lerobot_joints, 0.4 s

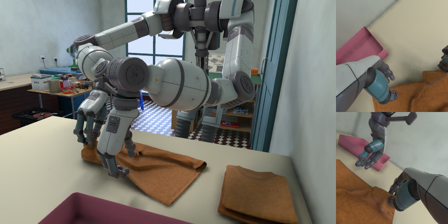R joints 75 38 -86 100 23 -54 67, 752 -45 918, 20 4 -98, 95 25 20, 0, tips 22 50 151, 30 70 154, 6 70 153. L joints 59 15 -33 69 31 -99 28, 785 133 913, -49 -4 -87, -87 -7 49, 34, tips 21 -31 153, 30 -85 155, 5 -85 155. Torso joints 552. Base. Camera 1207 520 1245, -82 -49 -31, -52 85 3
{"right_j1.pos": 74.7, "right_j2.pos": 37.8, "right_j3.pos": -86.4, "right_j4.pos": 100.0, "right_j5.pos": 23.2, "right_j6.pos": -54.4, "right_j7.pos": 66.5, "right_grip.pos": 0, "right_thumb_x.pos": 22.5, "right_thumb_y.pos": 50.4, "right_thumb_z.pos": 151.1, "right_index_x.pos": 29.8, "right_index_y.pos": 70.5, "right_index_z.pos": 153.5, "right_middle_x.pos": 6.0, "right_middle_y.pos": 69.9, "right_middle_z.pos": 152.8, "left_j1.pos": 58.8, "left_j2.pos": 14.7, "left_j3.pos": -32.6, "left_j4.pos": 68.8, "left_j5.pos": 30.7, "left_j6.pos": -98.7, "left_j7.pos": 27.7, "left_grip.pos": 28, "left_thumb_x.pos": 21.4, "left_thumb_y.pos": -31.2, "left_thumb_z.pos": 153.4, "left_index_x.pos": 30.1, "left_index_y.pos": -85.0, "left_index_z.pos": 154.6, "left_middle_x.pos": 5.5, "left_middle_y.pos": -85.2, "left_middle_z.pos": 154.5, "t1.pos": 552.0, "forward.pos": 0.0, "left.pos": 0.0, "turn_left.pos": 0.0}

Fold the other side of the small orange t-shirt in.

{"right_j1.pos": 74.7, "right_j2.pos": 37.8, "right_j3.pos": -86.4, "right_j4.pos": 100.0, "right_j5.pos": 23.2, "right_j6.pos": -54.4, "right_j7.pos": 66.5, "right_grip.pos": 0, "right_thumb_x.pos": 23.3, "right_thumb_y.pos": 58.8, "right_thumb_z.pos": 148.0, "right_index_x.pos": 29.4, "right_index_y.pos": 62.6, "right_index_z.pos": 150.7, "right_middle_x.pos": 6.1, "right_middle_y.pos": 67.8, "right_middle_z.pos": 152.0, "left_j1.pos": 57.9, "left_j2.pos": 13.8, "left_j3.pos": -33.1, "left_j4.pos": 67.2, "left_j5.pos": 29.9, "left_j6.pos": -96.5, "left_j7.pos": 27.8, "left_grip.pos": 29, "left_thumb_x.pos": 21.6, "left_thumb_y.pos": -31.1, "left_thumb_z.pos": 153.4, "left_index_x.pos": 30.1, "left_index_y.pos": -85.6, "left_index_z.pos": 154.6, "left_middle_x.pos": 5.5, "left_middle_y.pos": -85.3, "left_middle_z.pos": 154.5, "t1.pos": 552.0, "forward.pos": 0.0, "left.pos": 0.0, "turn_left.pos": 0.0}
